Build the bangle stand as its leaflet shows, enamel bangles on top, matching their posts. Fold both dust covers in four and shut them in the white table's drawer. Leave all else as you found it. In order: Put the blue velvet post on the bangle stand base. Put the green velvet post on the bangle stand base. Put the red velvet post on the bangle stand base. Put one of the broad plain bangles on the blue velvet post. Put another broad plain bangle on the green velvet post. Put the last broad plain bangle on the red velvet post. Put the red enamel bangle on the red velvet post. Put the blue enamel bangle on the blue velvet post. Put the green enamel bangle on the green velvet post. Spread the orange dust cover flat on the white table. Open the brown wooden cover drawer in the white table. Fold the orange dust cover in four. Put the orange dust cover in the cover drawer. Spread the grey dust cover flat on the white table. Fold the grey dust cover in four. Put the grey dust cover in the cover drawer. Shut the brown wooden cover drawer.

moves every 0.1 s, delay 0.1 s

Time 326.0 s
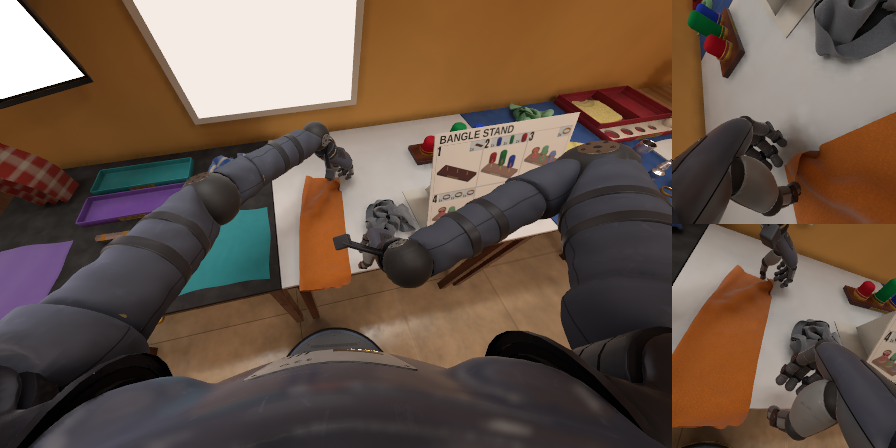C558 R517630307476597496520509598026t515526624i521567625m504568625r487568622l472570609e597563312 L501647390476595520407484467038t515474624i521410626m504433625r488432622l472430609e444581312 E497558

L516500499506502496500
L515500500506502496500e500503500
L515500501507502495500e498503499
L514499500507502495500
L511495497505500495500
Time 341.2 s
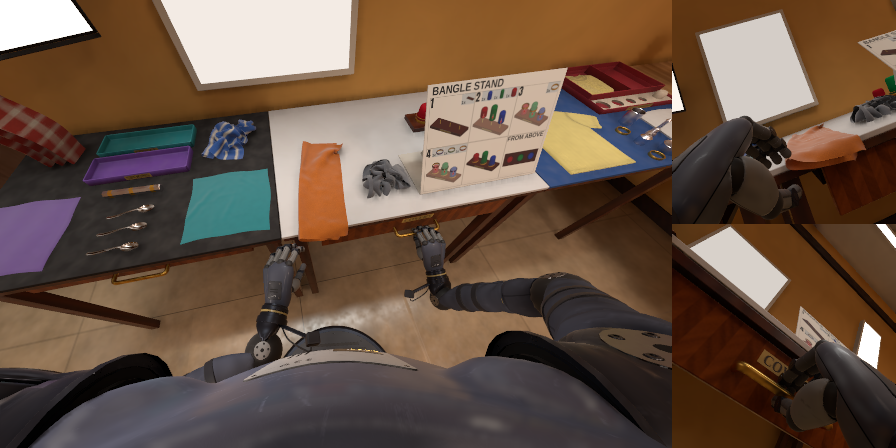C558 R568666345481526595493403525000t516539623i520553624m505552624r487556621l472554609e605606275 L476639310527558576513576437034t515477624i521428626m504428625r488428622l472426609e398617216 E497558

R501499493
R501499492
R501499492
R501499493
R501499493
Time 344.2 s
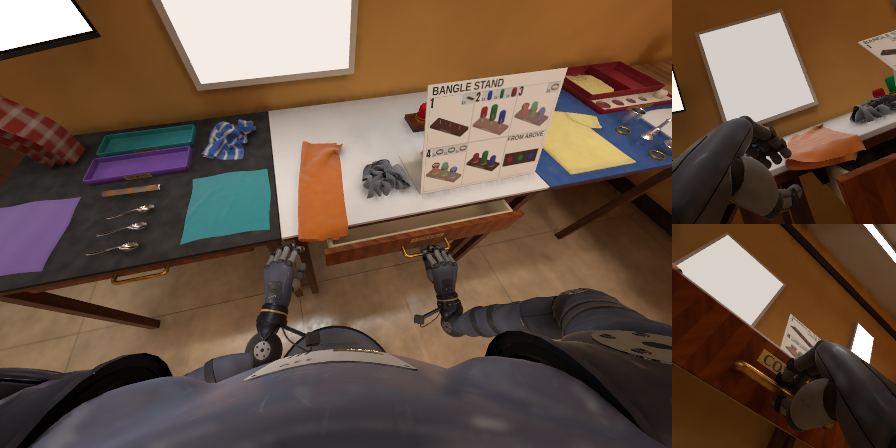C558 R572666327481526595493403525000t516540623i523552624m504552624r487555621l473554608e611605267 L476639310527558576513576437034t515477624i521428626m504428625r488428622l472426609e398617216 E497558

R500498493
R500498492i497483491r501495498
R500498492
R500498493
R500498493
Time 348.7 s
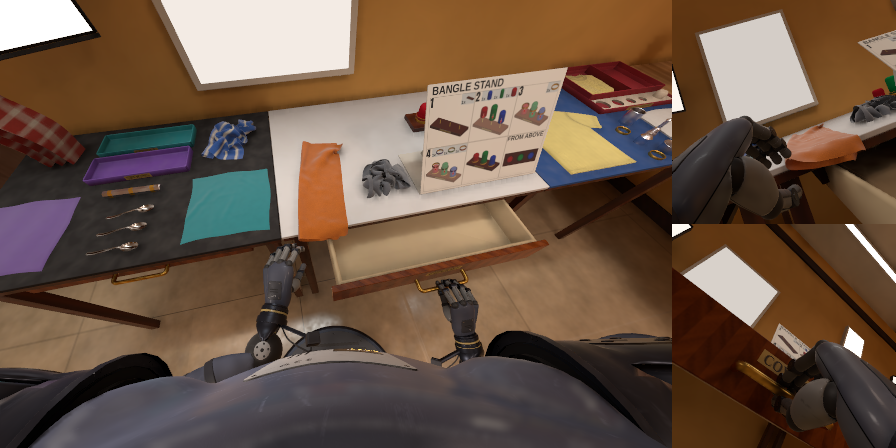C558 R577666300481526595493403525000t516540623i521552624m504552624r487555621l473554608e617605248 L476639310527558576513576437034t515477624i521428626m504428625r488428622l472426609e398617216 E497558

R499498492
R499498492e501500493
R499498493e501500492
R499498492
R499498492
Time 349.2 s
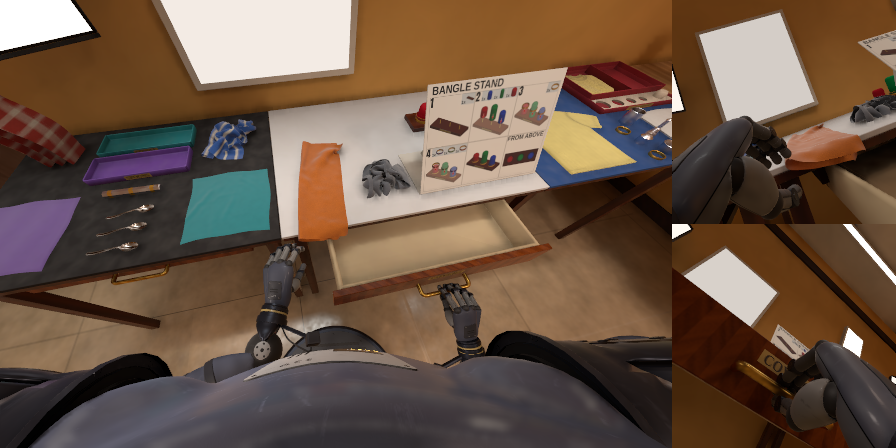C558 R578666297481526595493403525000t516540623i521552624m504552624r487555621l473554608e617605246 L476639310527558576513576437034t515477624i521428626m504428625r488428622l472426609e398617216 E497558

R499498492
R499498492
R499498492
R499498492
R499498492
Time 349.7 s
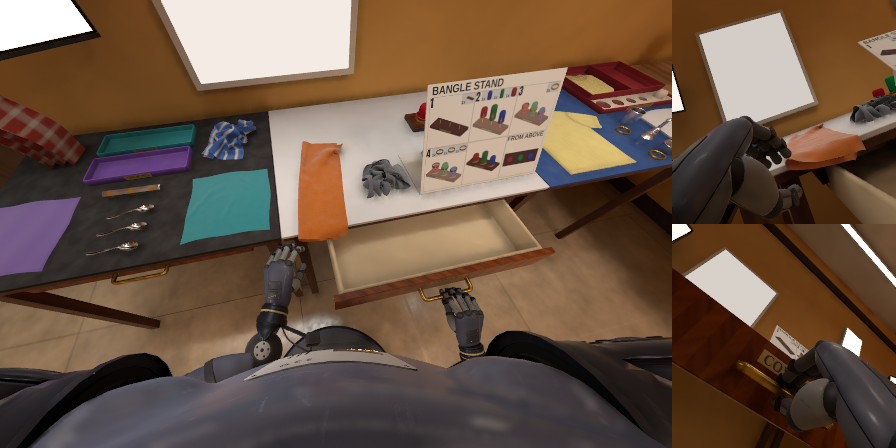C558 R579666293481526595493403525000t516540623i521552624m504552624r487555621l473554608e617605245 L476639310527558576513576437034t515477624i521428626m504428625r488428622l472426609e398617216 E497558

R499498492
R499498492e501500493
R499498492i498484492r501494497l501496498e501500492
R499498492e500499494
R499498492e500499495
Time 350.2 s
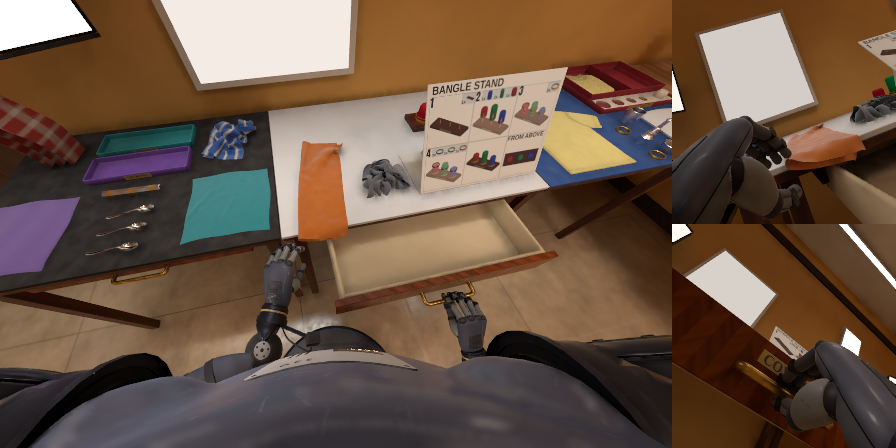C558 R579666290481526595493403525000t516540623i522552624m504551624r487555621l473554608e617604242 L476639310527558576513576437034t515477624i521428626m504428625r488428622l472426609e398617216 E497558

R499498493r501495498e500500495
R499498493e501500495
R499498492e501500495
R499498492l502496499e500500495
R499498492e500500495
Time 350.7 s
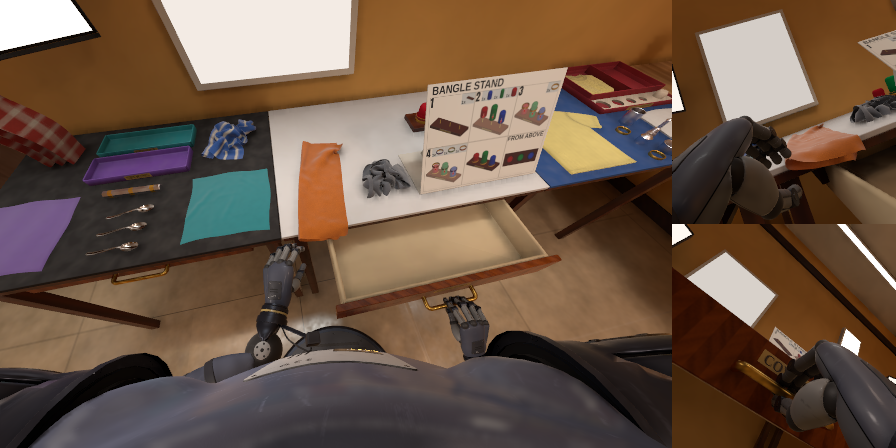C558 R580666287481526595493403525000t516540623i522551624m504551624r487554621l473554608e617604239 L476639310527558576513576437034t515477624i521428626m504428625r488428622l472426609e398617216 E497558

R499498492e500500494
R499498492
R498498493
hold
Rr501494498
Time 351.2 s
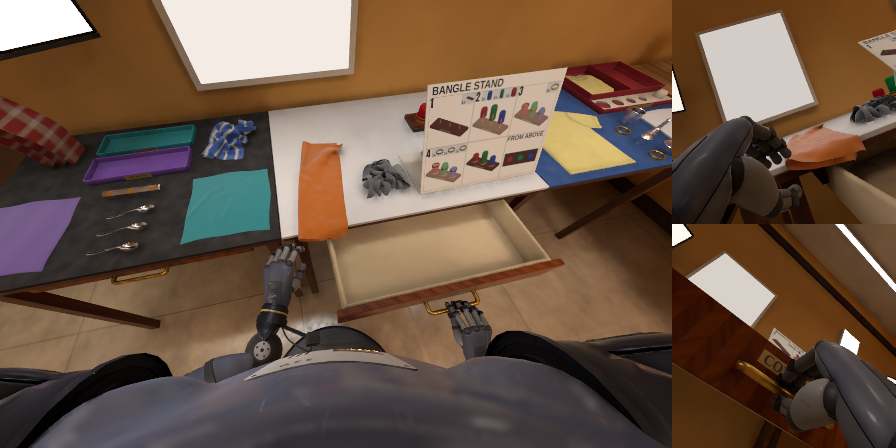C558 R580666285481526595493403525000t516540623i522551624m504551624r487554621l473554608e617604238 L476639310527558576513576437034t515477624i521428626m504428625r488428622l472426609e398617216 E497558

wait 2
R498498497r501494497
R498498494498499501500
R499498492497499501500
R499498492497499501500
R499498492
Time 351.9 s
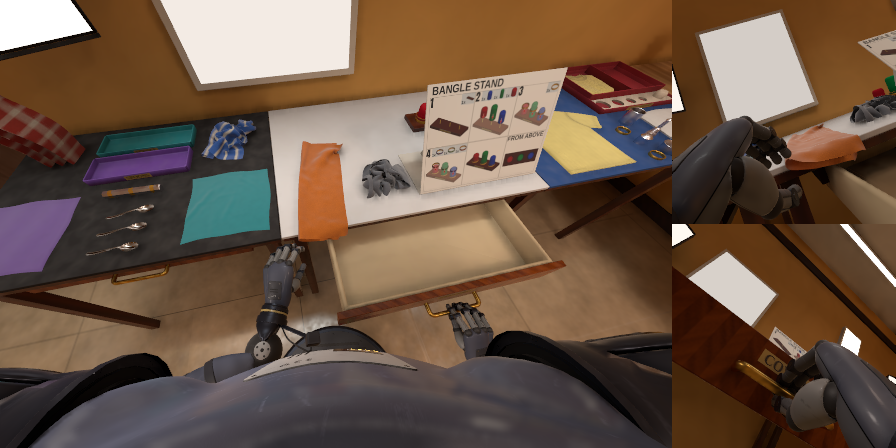C558 R581666283481529594493404528000t516540623i522551624m504551624r487554621l473554608e618603237 L476639310527558576513576437034t515477624i521428626m504428625r488428622l472426609e398617216 E497558

R499498492498500501500
R499498492497500501500
R499498492497499501500
R499498492497499501500
R499498492497499501500
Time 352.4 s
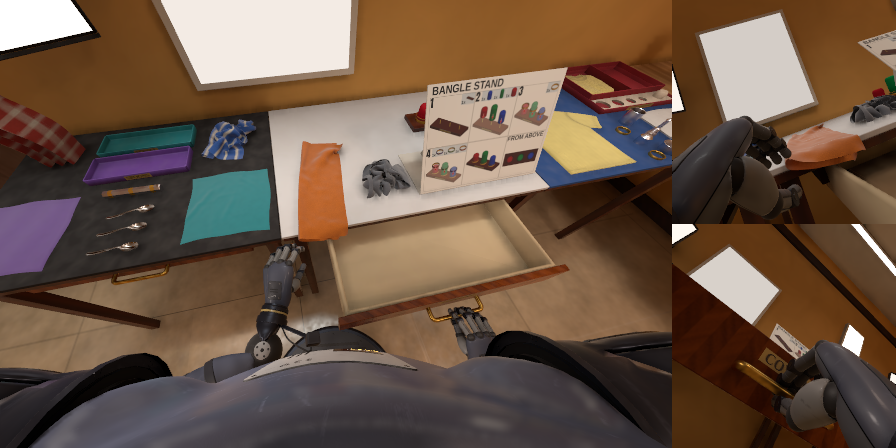C558 R582666280481533593492406532000t516540623i522551624m504551624r487554621l473554608e620601236 L476639310527558576513576437034t515477624i521428626m504428625r488428622l472426609e398617216 E497558

R499498492497499501500l503496499
R499498492497499501500
R499498492497499501500
R498498492497499501500
R498498492497500502500
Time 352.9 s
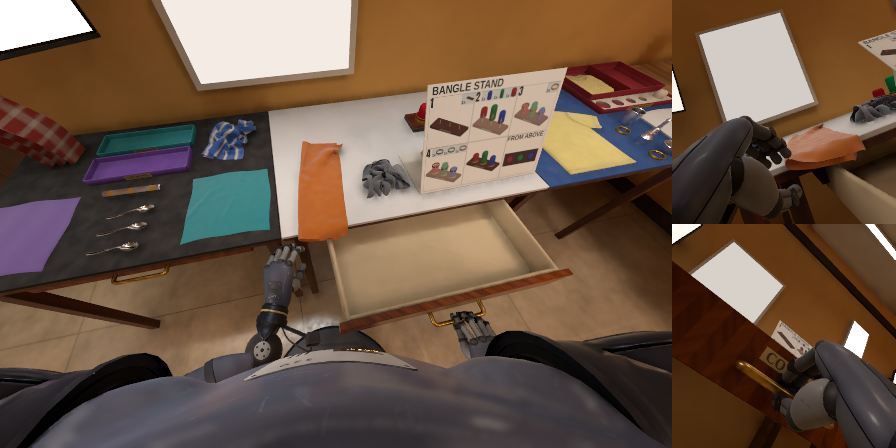C558 R582666277482537591490407536000t516540623i522551624m504551624r487554621l473554608e621599235 L476639310527558576513576437034t515477624i521428626m504428625r488428622l472426609e398617216 E497558

R499498492497499502500
R499498492497499501500
R498498492497499501500
R498498492497499501500
R499498492497499501500
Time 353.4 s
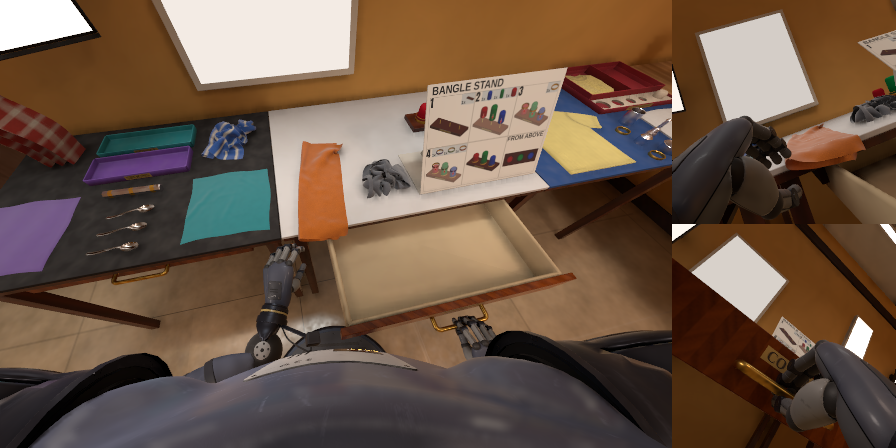C558 R583667274483542589490409541000t516540623i522551624m504551624r487554621l473554608e622597234 L476639310527558576513576437034t515477624i521428626m504428625r488428622l472426609e398617216 E497558

R499498492497499502500r501494497
R498498492497499502500l502497499
R498498494m501497498
hold
Rm500498499
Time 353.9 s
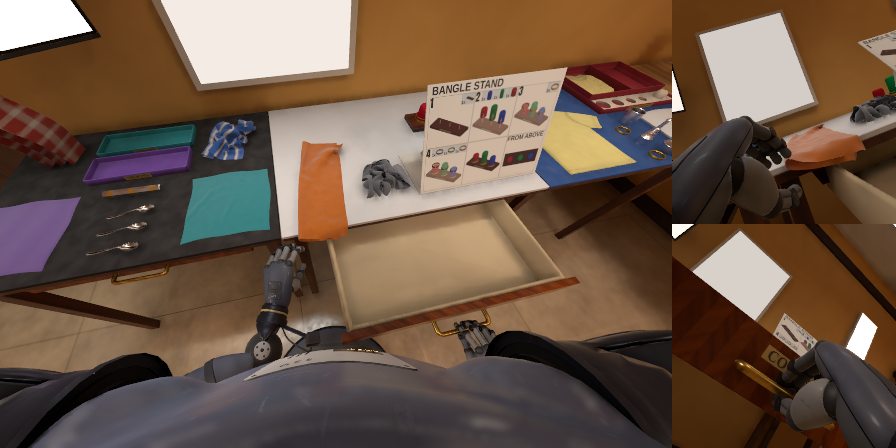C558 R583667272482545588489411544000t516540623i522551624m505551623r487554621l473554608e623596234 L476639310527558576513576437034t515477624i521428626m504428625r488428622l472426609e398617216 E497558

Rm500499499
R499499500500500500500
Rm500498499
R499499499
hold
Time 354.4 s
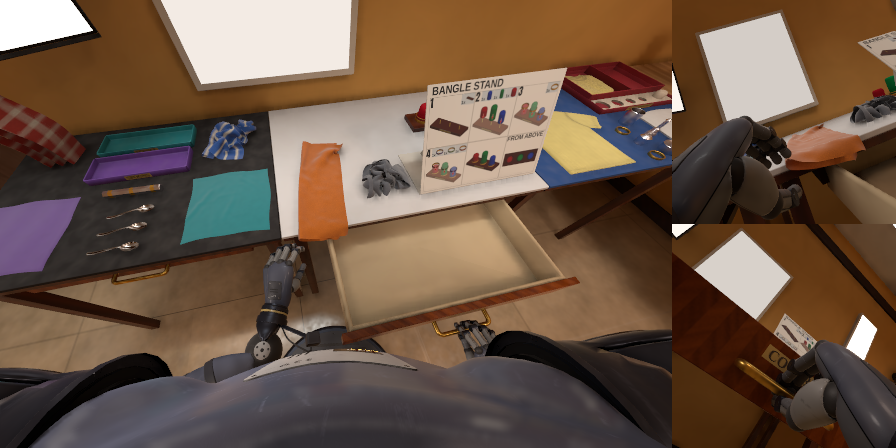C558 R584667272484545588488411543000t516540623i522551624m505551624r487554621l473554608e623596234 L476639310527558576513576437034t515477624i521428626m504428625r488428622l472426609e398617216 E497558

R500500500500500500500
Rt505532483
hold
Rr501494497
hold
Rt503519492i498491496m500499499r501496498l501498499
Rt500502500i500499500m500499500r500499500l500499500
Rt500499500i500501500m500501500r500501500l500501500
Rt500498500i501502500m500503500r500503500l500503500
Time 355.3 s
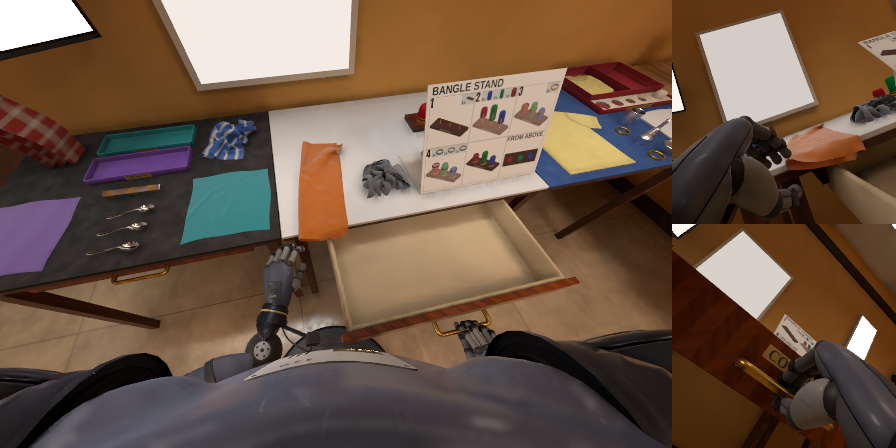C558 R584667272484544588488411543000t516538623i522552624m505552624r487555621l473554608e623596234 L476639310527558576513576437034t515477624i521428626m504428625r488428622l472426609e398617216 E497558

R500500500t500498499i501503500m500505500r500504500l500503500
Rt500493500i501508500m500510500r500508500l500507501
Rt500487501i500514501m500514501r500513500l500514501
Rt499489501m500512501
Ri499508501l500509500
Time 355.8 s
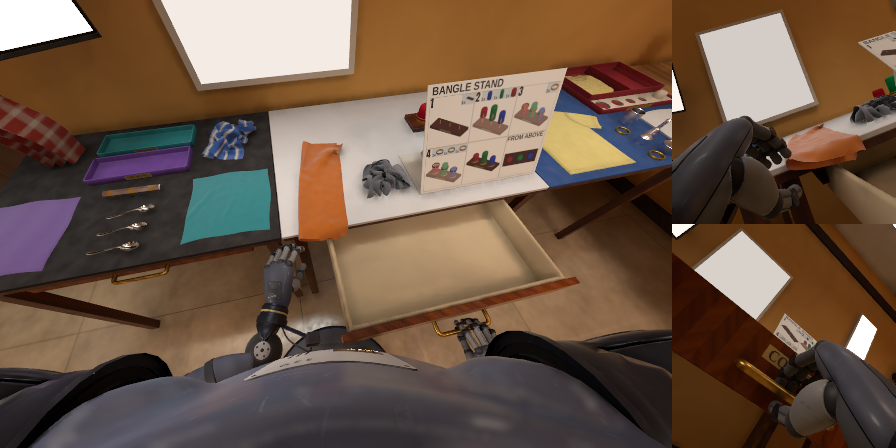C558 R584667272484545588488411543023t516527624i522565625m505566624r487567621l473568609e623596234 L476639310527558576513576437034t515477624i521428626m504428625r488428622l472426609e398617216 E497558

Rr501502500
hold
hold
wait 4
R499497496499499502500
R499494491498499503500
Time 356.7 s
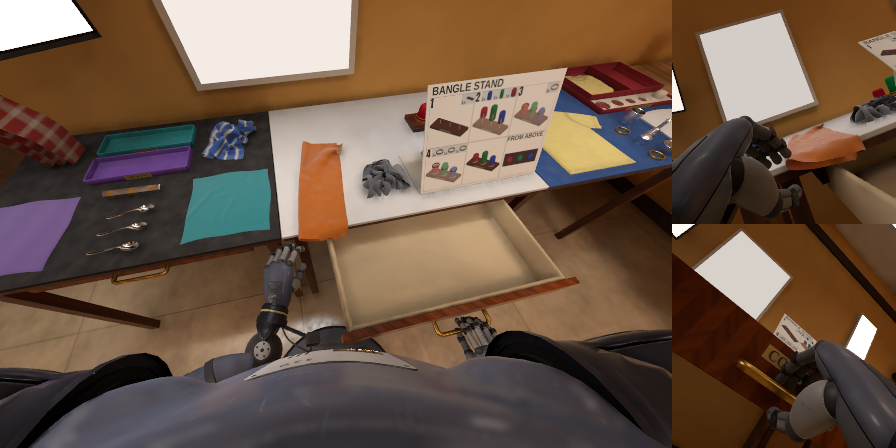C558 R583666271482545588489411544028t515525624i522568625m505568625r488569621l473571609e624596234 L476639310527558576513576437034t515477624i521428626m504428625r488428622l472426609e398617216 E497558

R501493488499499502500
R502494487
R502494488500500501500
R502494490
R501496492
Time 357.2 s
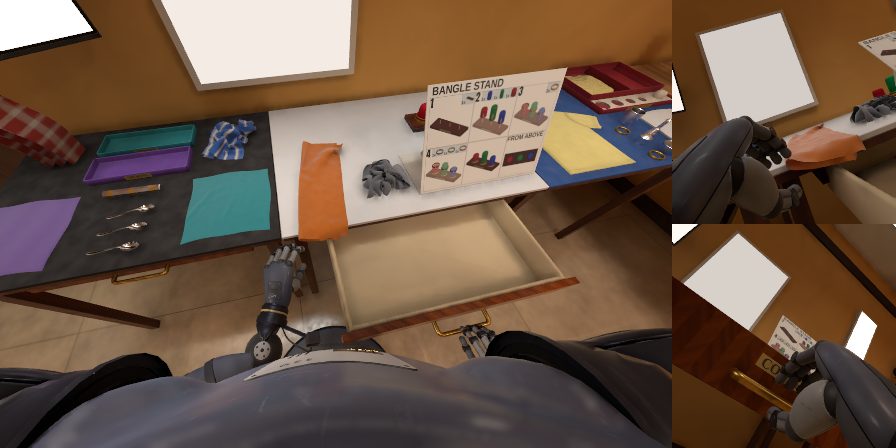C558 R584663265481545587491411545028t515525624i522568625m505568625r488569621l473571609e625594232 L476639310527558576513576437034t515477624i521428626m504428625r488428622l472426609e398617216 E497558

R501497494
hold
hold
hold
R501491500498500500500t500491501i499510500m499510501r500509500l500509501 L500500501t500509500i500492500m500492500r500491500l500491500
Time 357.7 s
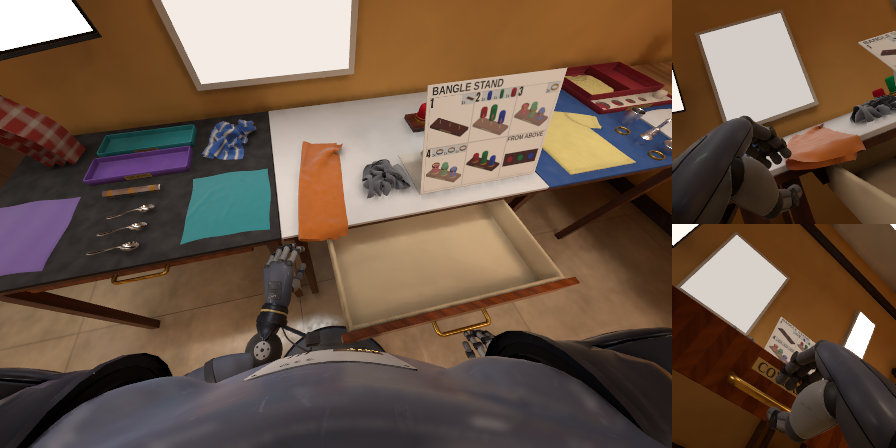C558 R585662263481545587491411545028t515525624i522568625m505568625r488569621l473571609e625593232 L476639310527558576513576437034t515477624i521428626m504428625r488428622l472426609e398617216 E497558

R503481499495500499500t500483501i499518500m499518501r500514501l500518501 L500500502t500518500i500483500m500483500r500485500l500483499
R504471499493500498500t500477500i500523500m500520501r500522501l500521498 L500500503501500500500t500518500i500483500m500483500r500484500l500483498
R503464500492500498500m500516500r500517500 L500500504501501500500r500489500
R500462504492500498500l500506498 L500500504501501500500
R497464509494500498500m500504499 L500500504l501500500
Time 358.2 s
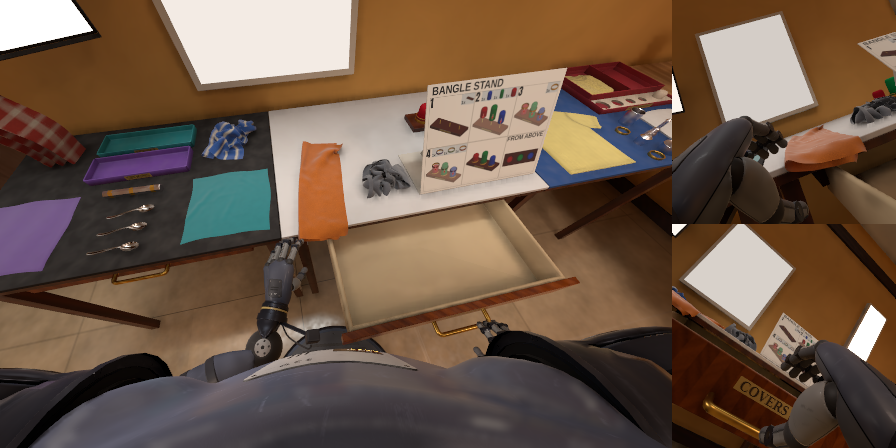C558 R586646263483557580489418556076t515501624i521593626m504592626r488593622l473591608e634575237 L476639312528557577513577438071t515496624i521410626m504410625r488410622l472407608e398617218 E497558

R494468516495500499500 L500500504501501500500
R491472522496500500500 L500499504
R489477527497499500500 L500499504501500499500l500499500
R487481530497499500500 L500500504501500499500
R486486531498498502500 L501500504
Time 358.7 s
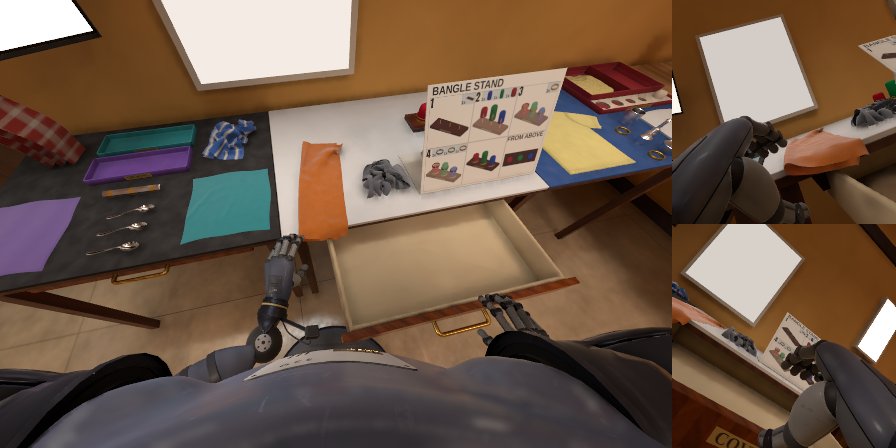C558 R581632276484565575487424563078t515500624i521593626m504593625r488594622l472595607e638558243 L477639314529556578513578439072t515497624i521410626m504410625r488409622l473407608e398618219 E497558

R486490533500496503500 L501500504501501500500
R485493533500496503500 L500500504
R485494533499497503500 L500500504
R484494532499497503500 L500500504501501500500
R482495532500496503500 L500500504
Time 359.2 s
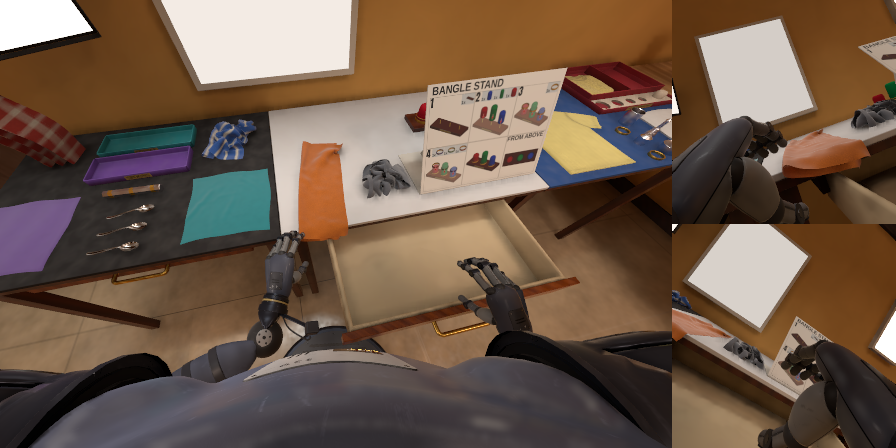C558 R571628296474564572487424563078t515500624i521593626m504593625r488594622l472595607e638555246 L477639316530554578512579440072t515497624i521410626m504410625r488409622l473407608e398618221 E497558

R481497531500496503500 L500500504
R480497530500496503500 L500500504501500499500
R478498529500496503500 L500500504501501499500
R476499528499496504500 L501500504
R474500525499495504500 L500500504
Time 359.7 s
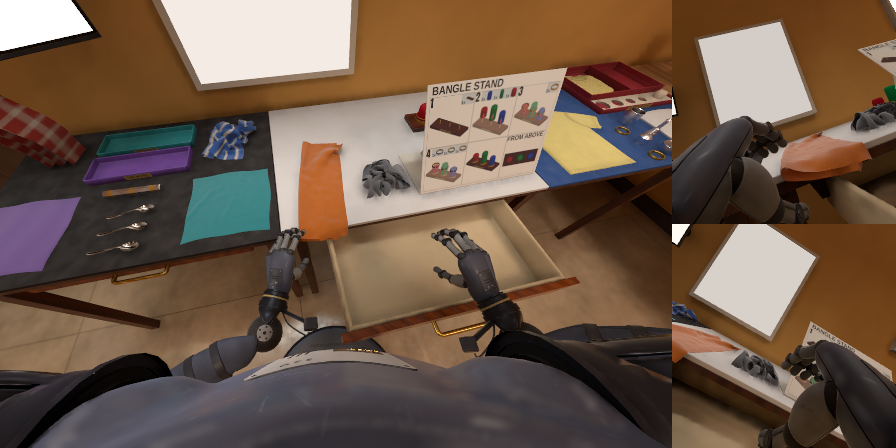C558 R559627311465563569487423563078t515500624i521593626m504593625r488594622l472595607e637562247 L477639318532553579512580441072t515497624i521410626m504410625r488409622l473407608e399619223 E497558

R472501522500495505500 L500500504501501500500
R470501521501495505500 L500500504
R469501520500494504500 L500500504501500500500
R469501519500494504500e490527512 L500500504501500499500
R470502518500495505500 L500500504501501499500
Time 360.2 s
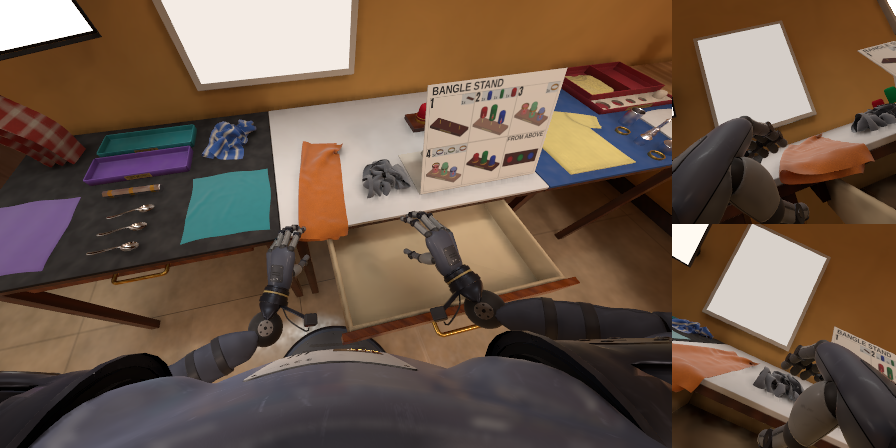C558 R542627323453559565487422562078t515500624i521593626m504593625r488594622l472595607e632578251 L477639321532552579512581442072t515497624i521410626m504410625r488409622l473407608e399619225 E497558

R469502518500495505500 L500500504501501500500
R469502520500495504500 L500500504
R470503521501494504500 L501500504501500500500
R472505521502494505500 L501500504501501500500
R475507520502496504500 L500500503
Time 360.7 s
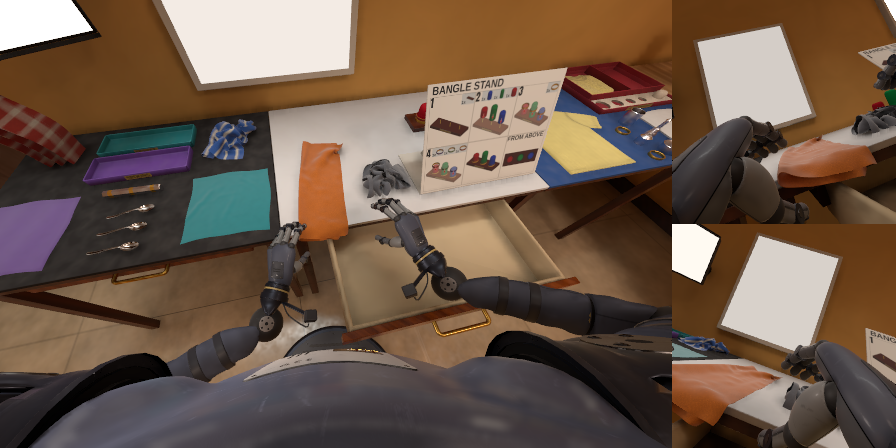C558 R525629334441554560488420559078t515500624i521593626m504593625r488594622l472595607e623594259 L478638323534550580511582444072t515497624i521410626m504410625r488409622l473407608e399619226 E497558

R479508518502497503500 L499500503
R484507513502497503500 L500500503501500499500
R489504509501498502500
R495502504
L500499500
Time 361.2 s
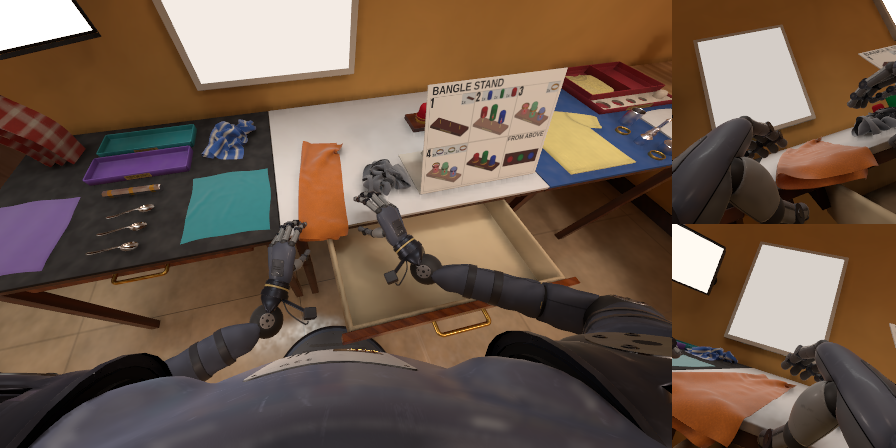C558 R517631341436550559489418556078t515500624i521593626m504593625r488594622l472595607e616601264 L478638324534549580512582444072t515497624i521410626m504410625r488409622l473407608e399620227 E497558

hold
hold
R500505500 L500501501
R499509500 L499501503
R498513500 L499502504
R498516500 L499502505
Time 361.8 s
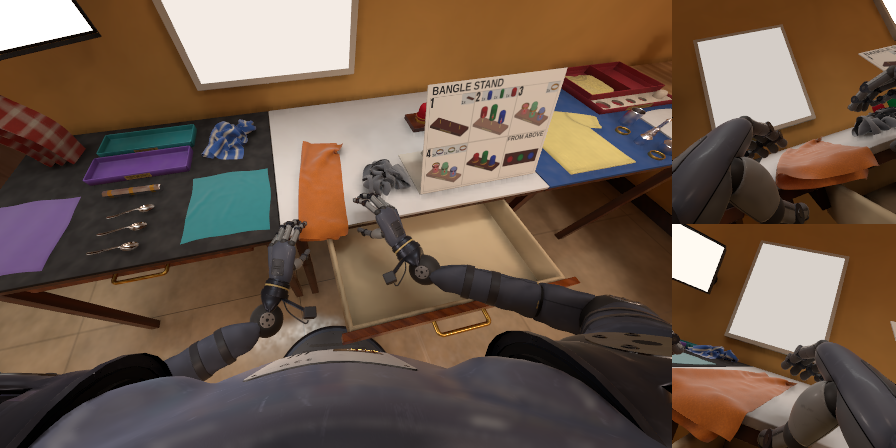C558 R516634341436550559489418557078t515500624i521593626m504593625r488594622l472595607e615602264 L477639325534549580512582444072t515497624i521410626m504410625r488409622l473407608e399620228 E497558

R497517500501500500500 L500502506
R494516500 L499502506
R490514501 L499501506
R487511502 L499501506
R485507502 L499500506
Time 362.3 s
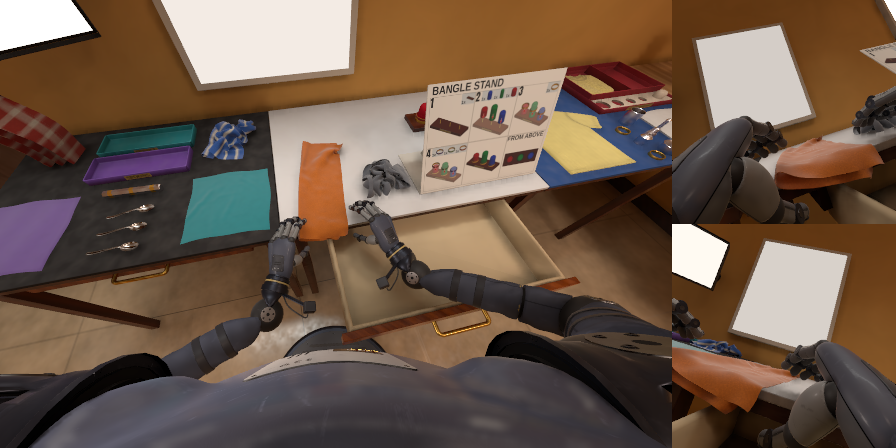C558 R513643341436549559489418556078t515500624i521593626m504593625r488594622l472595607e609608266 L477640328534549580512582444072t515497624i521410626m504410625r488409622l473407608e400620230 E497558

R484504502 L499500506
R483501500 L499500506
R483500499e490506504 L499500506
R485500498 L499499505
R486499498 L499499505
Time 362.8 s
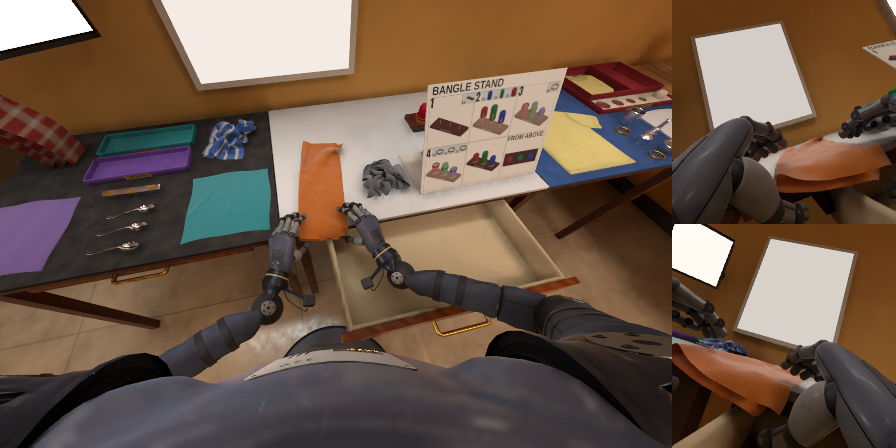C558 R504644341436549559488418556078t515500624i521593626m504593625r488594622l472595607e603612268 L476640332534549580512582444072t515497624i521410626m504410625r488409622l473407608e400621232 E497558

R490500497
R493500498 L500500502
R497500499
hold
hold
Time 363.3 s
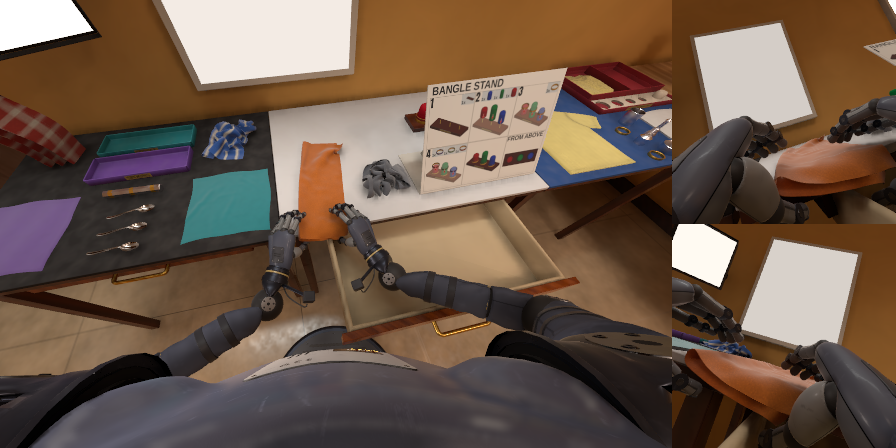C558 R500645341436549559488418556078t515500624i521593626m504593625r488594622l472595607e601614267 L476640333534549580512582444072t515497624i521410626m504410625r488409622l473407608e401621233 E497558

R500496497t500507500i500495500m500494500r500494500l500495502 L501499498t500493500i500504500m500506500r500505500l500505501
R500492495t500514500i500489500m500488500r500488500l500489502 L501498497t500487500i500511500m500512500r500511500l500511501
R500492494t500513500i500489500m500488500r500488500l500488502 L501498497t500487500m500512500r500512500l500512501
R500494494t500512500i500489500m500488500r500488500l500488500 L500499497t500488500i500511500m500512500r500512500l500512500
R500495495t500510500i500488500m500488500r500488500l500490500 L500499498t500499500i500504500m500500499r500506500l500505500
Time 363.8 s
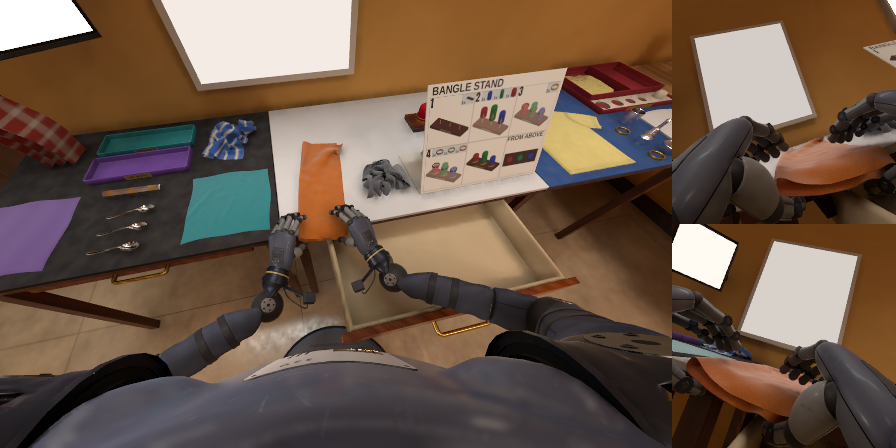C558 R500642338436549559488418556051t515514624i521581626m504580625r488581622l472581610e602613266 L476639332534549580512582444046t515483624i521421626m504423625r488422622l473421609e400621232 E497558

R499494495t500502500i500498500m500499500r500495500l500497500 L501499498t501491499i500506499m500503499r500505500l500505500
R499494495t501516497i499492498m500496499r500495500l500497500 L501499498t500499500i500504500m500504500r500503500l500503500
R499495496t500502500i500496500m500497500l500498500 Lt500497501i500505500m500504501r500503500l500503500
R500496497t500502500 L500498499t500499500m500504500
R500496497t500505500i500497500m500498500r500496500l500496500 L500498498t501486497i500507498m500503499r500505500l500504500
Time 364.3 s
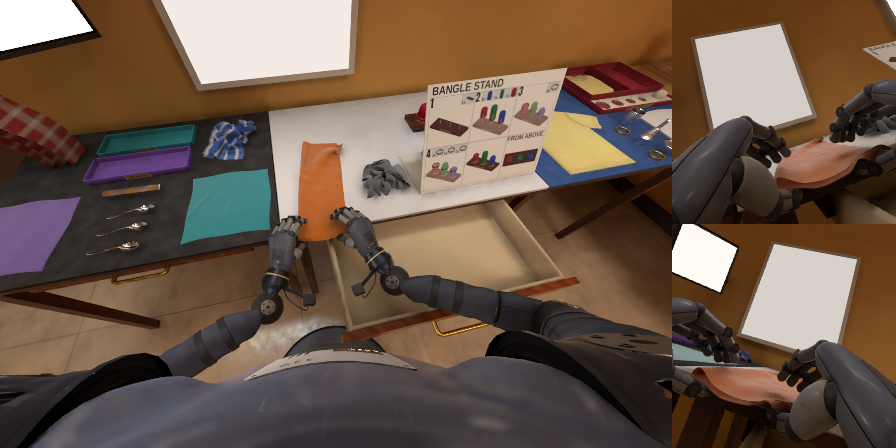C558 R499639336436549559488418556032t515525623i521571625m504572625r488572622l472574610e604613264 L477639331534549580512582444037t515480625i521428626m504427625r488428622l473426609e400621231 E497558

R500496496t502523494i499489497m500495498r500495500l500495500 Lt500498500i500501500m500502500r500501500l500501500
R501497496t500498501i500501500m500499500r500501500l500500499 L501499498t500492499i500505499m500502500r500505500l500505500
R501497497i500504501m500501501r500502500l500502500 L501498498t499506502i500497501m500500501r500498500l500498500
R500497497 L501498498l500498500
R500498497 L500498499
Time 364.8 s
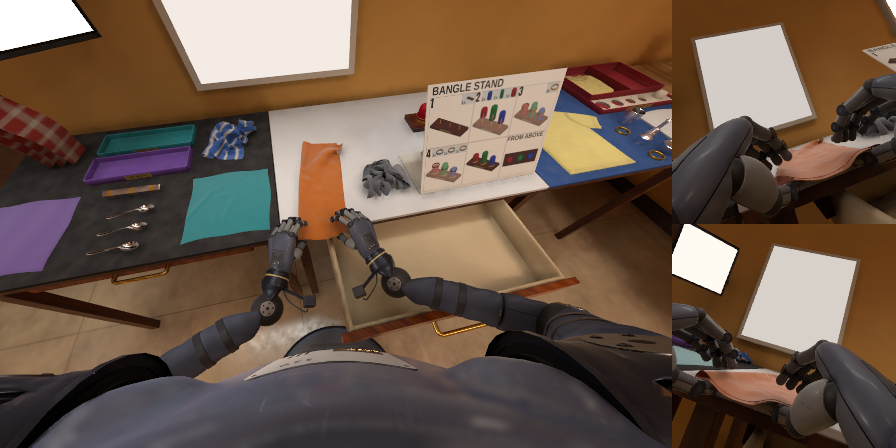C558 R499637334436549559488418556030t515526624i521570625m504571625r488571622l472573609e605613263 L477638330534549580512582444028t515474624i521432625m504430625r488431622l473428609e400621231 E497558

R501499498 L500497500t500502500
R501499499
hold
hold
R499501499t500506500i500496500m500496500r500495500l501496500 L500500499t500495500i500505500m500505500r500505500l500504500
R499502499t500507500i500495500m500495500l501495500 L500501498t500494500m500506500l500505500
